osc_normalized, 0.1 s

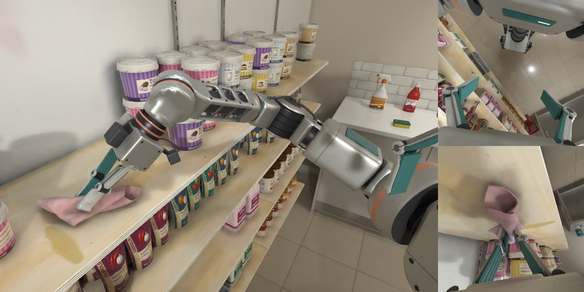R 781 -352 1356, 71 14 -69, -30 94 -13, 14. L 342 -25 1489, 0 0 -100, 0 100 0, 144. Camera 627 114 1713, -20 -85 -49, -97 23 1

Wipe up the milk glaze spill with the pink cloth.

[0.001, 0.000, -0.005, 0.000, 0.000, 0.000, 0.89, 0.000, 0.000, 0.000, 0.000, 0.000, 0.000, -1.00]
